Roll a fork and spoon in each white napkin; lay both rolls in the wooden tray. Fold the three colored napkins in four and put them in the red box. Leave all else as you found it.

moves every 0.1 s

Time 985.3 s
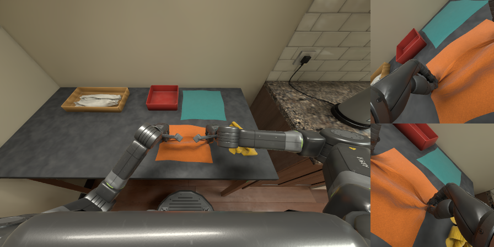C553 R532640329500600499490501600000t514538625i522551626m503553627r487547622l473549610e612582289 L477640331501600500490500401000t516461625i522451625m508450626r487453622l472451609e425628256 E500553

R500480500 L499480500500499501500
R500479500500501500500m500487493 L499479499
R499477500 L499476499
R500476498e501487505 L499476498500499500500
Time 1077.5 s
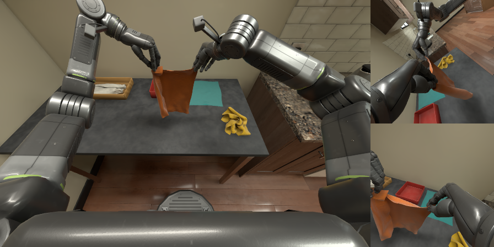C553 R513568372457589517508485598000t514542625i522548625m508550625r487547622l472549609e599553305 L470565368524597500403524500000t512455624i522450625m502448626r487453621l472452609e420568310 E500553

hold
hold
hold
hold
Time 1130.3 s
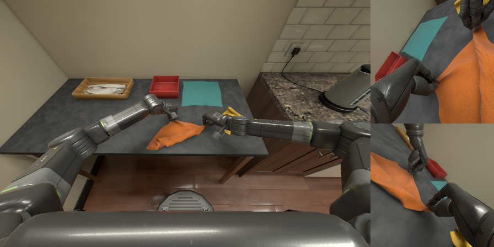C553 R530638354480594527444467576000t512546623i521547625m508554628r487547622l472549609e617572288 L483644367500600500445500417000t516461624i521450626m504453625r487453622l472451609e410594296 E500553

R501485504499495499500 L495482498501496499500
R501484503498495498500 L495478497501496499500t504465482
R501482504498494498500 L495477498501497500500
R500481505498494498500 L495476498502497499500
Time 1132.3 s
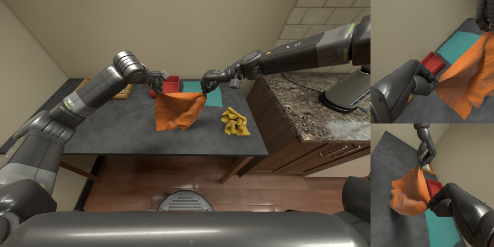C553 R525594367479597512417476550000t508547623i521546624m501553627r487547622l472549609e595513297 L470594369502599511479512403000t516461624i522450626m504453625r487453622l472451609e401576298 E500553

R498474512500496500500e492494500 L494473508502496500500
R498475512500496500500e496499501 L495475508502496500500
R499477512500497500500e498502502 L496477509502496500500
R499478512500497500500e498503503 L497478509502496500500
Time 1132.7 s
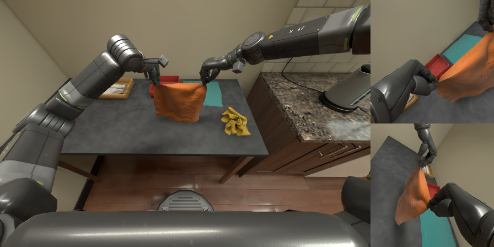C553 R524584372479597511414476545000t508547623i521546624m501553627r487547622l472549609e593511297 L469584373502599514484514402000t516461624i522450626m504453625r487453622l472451609e403572301 E500553

R499480511500497500500e498505504 L497480509502496500500
R499481511500497500500e498506505 L497481509502496500500
R499482511501498500500e498506505 L497482509502497500500
R500485509501498500500e498506505 L497484508502497500500
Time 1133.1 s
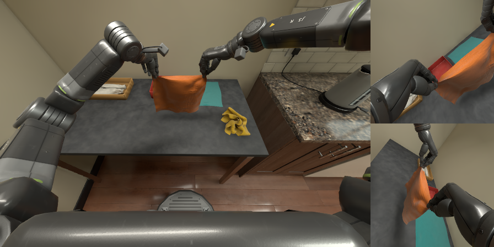C553 R523577376478597510412476542000t508547622i521546624m501554627r487547622l472549609e592513299 L468577377502599517488517402000t516461624i522450626m504453625r487453622l472451609e405568303 E500553

R500491504 L498491504
hold
R501499499 L499499499
hold
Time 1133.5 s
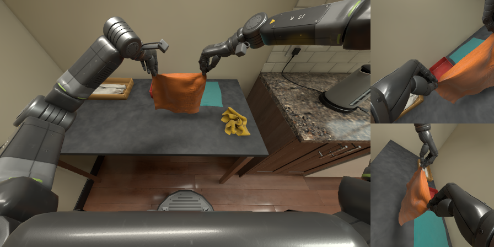C553 R523576377478597510412476541000t508547622i521546624m501554627r487547622l472549609e591514299 L468576378502598517490517402000t516461624i522450626m504453625r487453622l472451609e406567304 E500553

hold
hold
hold
hold
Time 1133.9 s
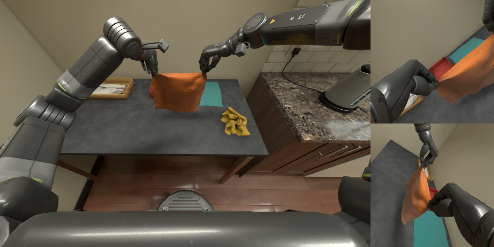C553 R523576377478597510412476541000t508547622i521546624m501554627r487547622l472549609e591514299 L468576378502598517490517402000t516461624i522450626m504453625r487453622l472451609e406567304 E500553

hold
hold
hold
hold
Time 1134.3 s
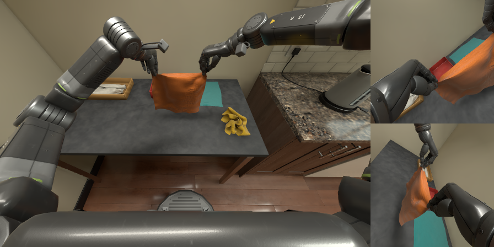C553 R523576377478597510412476541000t508547622i521546624m501554627r487547622l472549609e591514299 L468576378502598517490517402000t516461624i522450626m504453625r487453622l472451609e406567304 E500553

hold
hold
hold
hold
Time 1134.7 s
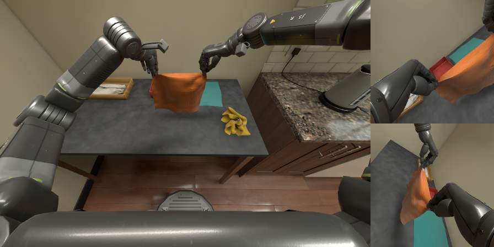C553 R523576377478597510412476541000t508547622i521546624m501554627r487547622l472549609e591514299 L468576378502598517490517402000t516461624i522450626m504453625r487453622l472451609e406567304 E500553

hold
hold
hold
hold
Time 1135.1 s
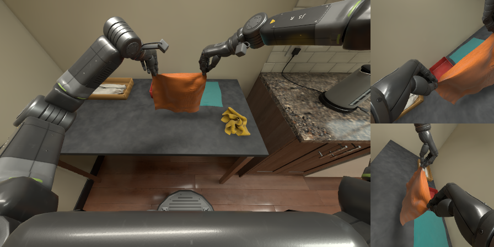C553 R523576377478597510412476541000t508547622i521546624m501554627r487547622l472549609e591514299 L468576378502598517490517402000t516461624i522450626m504453625r487453622l472451609e406567304 E500553

hold
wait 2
Re504506501
Re509513502
Re512518503
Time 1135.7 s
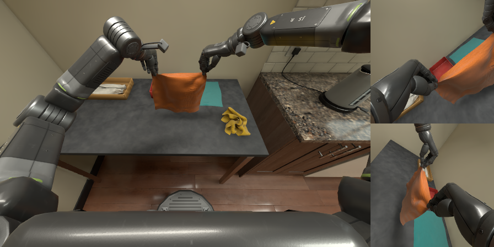C553 R523576377478597510412476541000t508547622i521546624m501554627r487547622l472549609e593515300 L468576378502598517490517402000t516461624i522450626m504453625r487453622l472451609e406567304 E500553

Re513520503
Re512522504
Re512524504
Re510523504
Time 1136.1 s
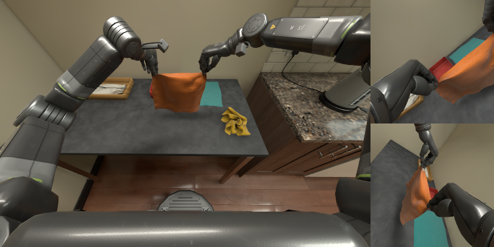C553 R523576377478597510412476541000t508547622i521546624m501554627r487547622l472549609e598523301 L468576378502598517490517402000t516461624i522450626m504453625r487453622l472451609e406567304 E500553

Re509524504
Re508525504
Re507527504
Re505528505
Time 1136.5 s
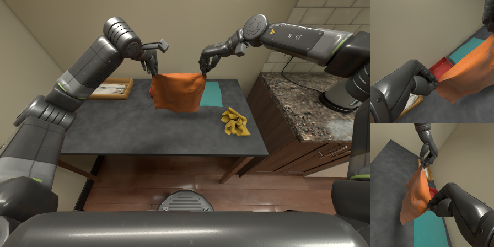C553 R523576377478597510412476541000t508547622i521546624m501554627r487547622l472549609e601532302 L468576378502598517490517402000t516461624i522450626m504453625r487453622l472451609e406567304 E500553

Re504528504
R501499499e502526504
Re500527505
Re500528504
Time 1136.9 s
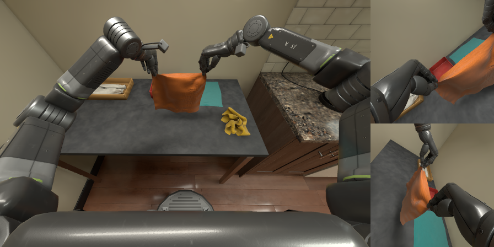C553 R523576377478597510412476541000t508547622i521546624m501554627r487547622l472549609e602543303 L468576378502598517490517402000t516461624i522450626m504453625r487453622l472451609e406567304 E500553

Re497530504
Re495529505
Re493528505
Re492528504
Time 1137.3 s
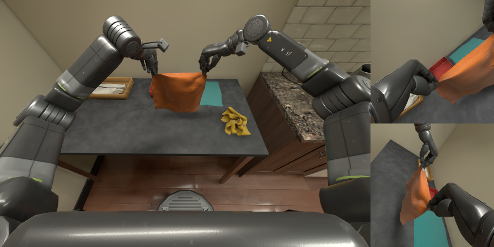C553 R523575377478597510412476541000t508547622i521546624m501554627r487547622l472549609e601553305 L468576378502598517490517402000t516461624i522450626m504453625r487453622l472451609e406567304 E500553

R500503497500501500500 L499504497
R500508495499502499500 L500510496499500500500
R499510494 L500513494498500500500
R499510493500502499500 L500513493
